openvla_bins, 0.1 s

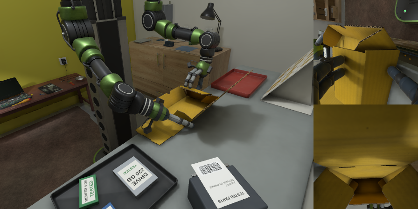R 59 51 717, 53 24 82, -77 -28 58, 126, tips 0 -94 133, 12 94 135, -12 99 131. L 164 -72 844, -49 86 -14, 46 39 80, 72, tips 0 46 145, 12 -43 147, -12 -42 146. Base. Camera 435, -3 -86 -52

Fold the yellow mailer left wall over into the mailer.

127 128 127 129 128 129 255 128 131 129 128 124 129 128 124 129 128 127 128 124 126 132 161 128 129 128 128 127 128 128 126 128 128 128 128
